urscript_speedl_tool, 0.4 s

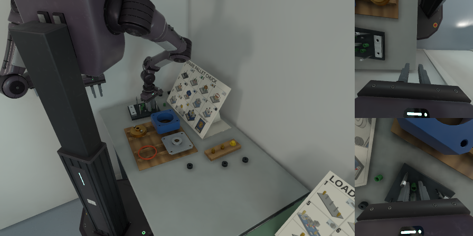R -173 804 1143, 0 100 0, -56 0 -83, 23. L -448 668 1084, 0 100 0, -91 0 -41, 23. Base. Camera 1590, -1 61 79, 100 2 0

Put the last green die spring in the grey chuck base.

speedl(in_tool([0.000, -0.001, -0.066, 0.00, 0.00, 0.00]), a=5) # right
rq_move(202) # right
speedl(in_tool([0.000, 0.000, 0.000, 0.00, 0.00, 0.00]), a=5) # left
rq_move(202) # left
set_base([0.000, 0.000, 0.000])
